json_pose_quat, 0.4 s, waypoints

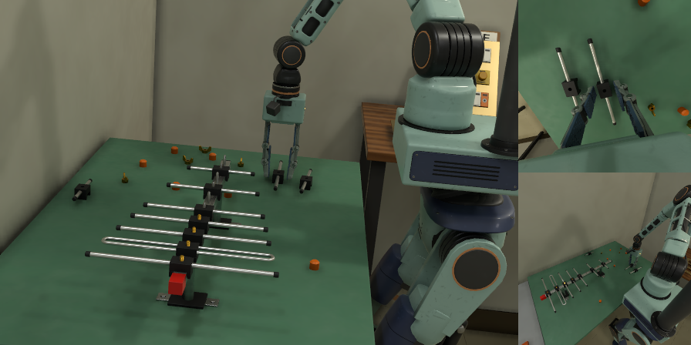R 342 -255 33, 0 0 -100, 100 0 0, 42. Base. Camera 275 1578 658, 6 -94 -33, -99 -9 8
{"arm": {"position": [0.342, -0.255, 0.033], "rotation": [0.001, 0.709, 0.706, 0.000], "gripper": 0.042}, "base": [0.000, 0.000, 0.000]}

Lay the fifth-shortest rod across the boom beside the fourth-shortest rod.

{"arm": {"position": [0.341, -0.255, 0.034], "gripper": 0.001}}
